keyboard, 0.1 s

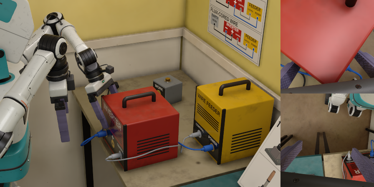R -225 735 1187, 4 99 10, -15 -10 98, 128. L -106 953 1586, 37 92 -16, -40 0 -92, 128. Base. Camera 1066, 0 47 88, 100 0 0

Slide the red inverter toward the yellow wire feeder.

R> a1 L> d3 s2
